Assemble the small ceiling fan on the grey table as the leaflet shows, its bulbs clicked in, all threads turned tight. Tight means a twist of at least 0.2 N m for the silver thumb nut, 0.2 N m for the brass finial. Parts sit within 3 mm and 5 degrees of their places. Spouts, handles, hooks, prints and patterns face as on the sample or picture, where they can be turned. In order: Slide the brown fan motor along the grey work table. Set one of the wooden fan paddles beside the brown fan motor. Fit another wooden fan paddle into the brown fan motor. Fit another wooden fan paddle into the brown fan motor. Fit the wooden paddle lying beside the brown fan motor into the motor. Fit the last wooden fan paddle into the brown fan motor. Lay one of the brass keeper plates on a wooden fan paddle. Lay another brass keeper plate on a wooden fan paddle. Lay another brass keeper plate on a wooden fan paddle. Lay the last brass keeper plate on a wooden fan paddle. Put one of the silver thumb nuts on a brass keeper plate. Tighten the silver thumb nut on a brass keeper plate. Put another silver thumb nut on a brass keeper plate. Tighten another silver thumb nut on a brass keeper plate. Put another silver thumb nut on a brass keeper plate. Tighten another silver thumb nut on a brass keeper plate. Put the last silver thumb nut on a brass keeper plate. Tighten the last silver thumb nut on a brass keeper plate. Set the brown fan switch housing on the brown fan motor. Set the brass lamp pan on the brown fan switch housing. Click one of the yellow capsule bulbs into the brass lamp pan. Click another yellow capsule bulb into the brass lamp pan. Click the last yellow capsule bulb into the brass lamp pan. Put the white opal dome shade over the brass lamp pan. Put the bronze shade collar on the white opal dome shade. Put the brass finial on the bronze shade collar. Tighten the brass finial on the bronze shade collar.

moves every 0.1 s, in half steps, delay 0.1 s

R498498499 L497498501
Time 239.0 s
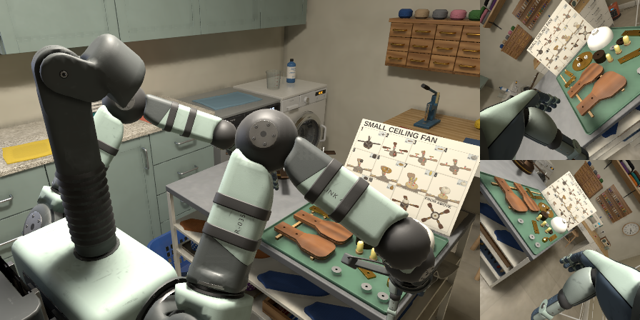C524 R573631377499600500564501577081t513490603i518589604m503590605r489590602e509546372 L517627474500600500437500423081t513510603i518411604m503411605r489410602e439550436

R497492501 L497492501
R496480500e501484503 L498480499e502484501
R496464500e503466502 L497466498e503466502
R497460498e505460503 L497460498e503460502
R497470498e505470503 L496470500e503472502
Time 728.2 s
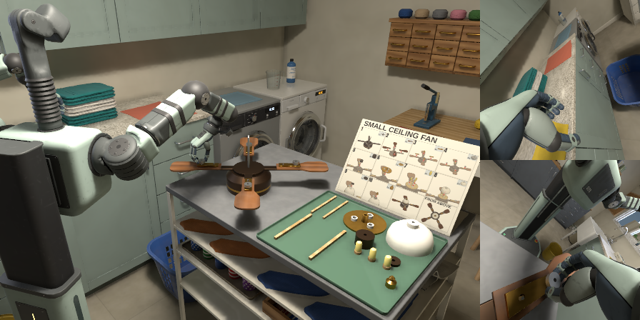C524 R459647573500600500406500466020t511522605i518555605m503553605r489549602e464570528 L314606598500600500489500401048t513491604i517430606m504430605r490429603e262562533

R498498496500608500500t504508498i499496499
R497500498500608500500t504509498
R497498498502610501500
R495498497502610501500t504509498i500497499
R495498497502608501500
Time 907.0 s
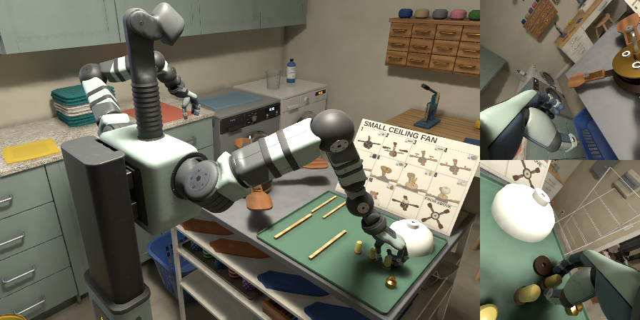C524 R602668453500600500596500473028t512519604i520559605m505559605r492534555e548565430 L450606593500600500442500419048t513491604i517430606m504430605r490429603e372562562

Rt500505500m500496500
Rt500504500i500496500m500495500
Rt500504500i500496500
Rt500504500m500495500
Rt500501500i500496500m500495500
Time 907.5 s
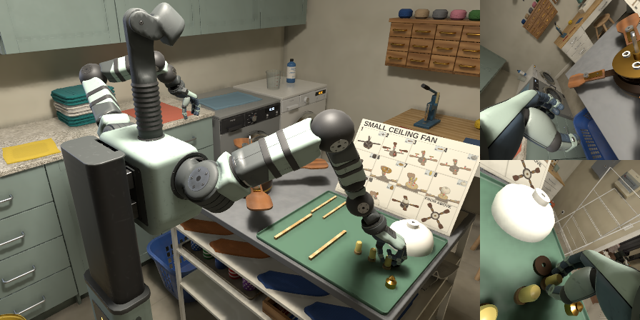C524 R602668453500600500596500473015t512526605i520553605m505553605r492534555e548565430 L450606593500600500442500419048t513491604i517430606m504430605r490429603e372562562

Rt500502500i501500500m500499500
Rt501506498i500498499m500499499r500500499
Rt501512497i499497499m500498498r500500497
Rt501513496i499495499m500495498
Rt501511497m500495498
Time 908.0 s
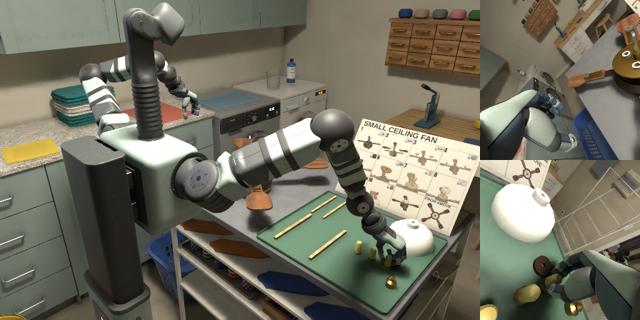C524 R602668453500600500596500473013t513527604i520552605m505552605r492534554e548565430 L450606593500600500442500419048t513491604i517430606m504430605r490429603e372562562

Ri499494498m500494498r500500498
Rr500500498
Ri499494498r500500498
hold
R498498499r500500498
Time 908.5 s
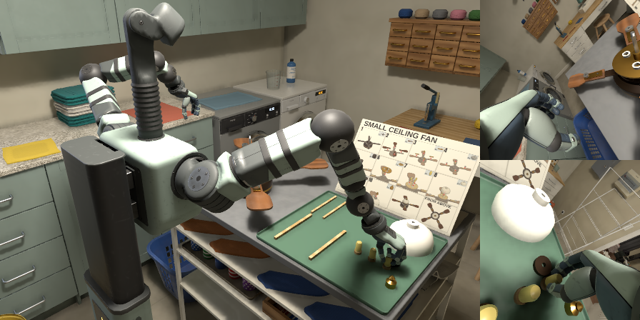C524 R602668453500600500596500473011t512528604i520552605m506551605r492534551e548565430 L450606593500600500442500419048t513491604i517430606m504430605r490429603e372562562

R498488499
R498474499500498500500
R498454499500494500500r500501498
R493440503500490500500e477468476
R477432526500484500500e472460485
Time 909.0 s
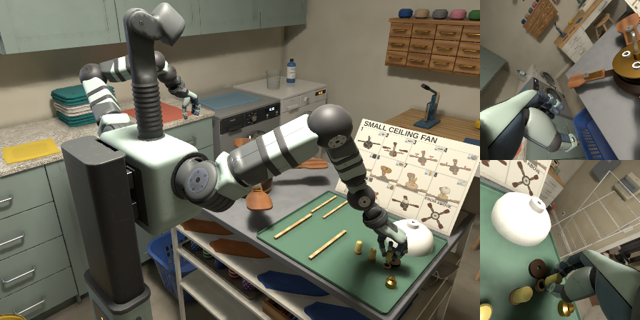C524 R602662453500600500597500476011t512528604i520552605m506551605r492535548e546561429 L450606593500600500442500419048t513491604i517430606m504430605r490429603e372562562

R455436552500480500500e470456502
R440450573498478499500r500501499e472460525
R430466584500478500500
R427474589500478500500
R426474588500480500500
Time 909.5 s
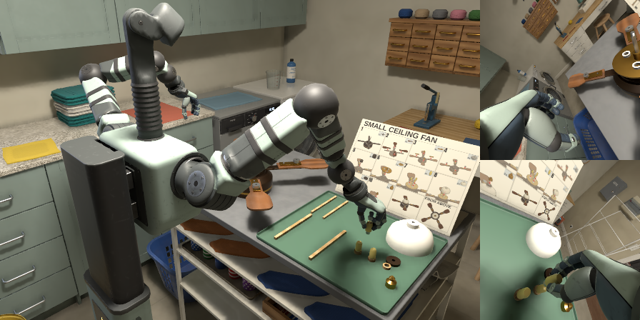C524 R588649469500600500600500495011t512528604i520552605m506551605r492536547e539551430 L450606593500600500442500419048t513491604i517430606m504430605r490429603e372562562

R427474586500480500500
R427474586500478500500
R427474586501478503500
R427474586501478503500
R428474587500480500500
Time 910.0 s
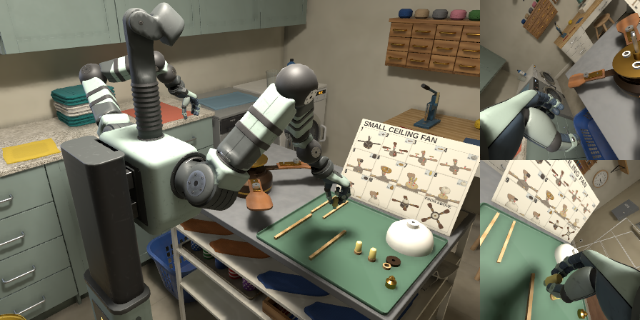C524 R569642492500600499599500514011t512528604i520552605m506551605r492536547e530544444 L450606593500600500442500419048t513491604i517430606m504430605r490429603e372562562

R427474586500480500500
R427472586500478500500e464490546
R428472587502478501500
R429474586502478501500
R429474583500478500500
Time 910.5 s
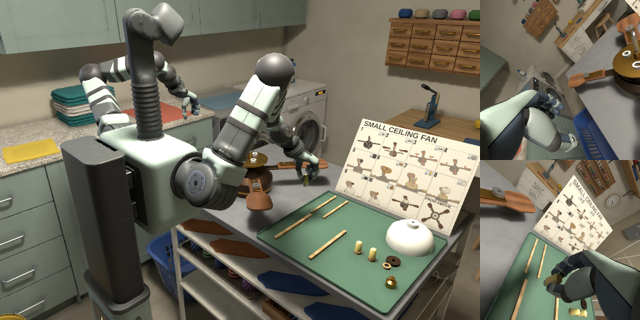C524 R550636515500600499595500533011t512528604i520552605m506551605r492536547e520540457 L450606593500600500442500419048t513491604i517430606m504430605r490429603e372562562

R428472584500478500500
R428474584500480500500
R429474586502480501500
R429474586503478499500t502511496
R430472584501478498500
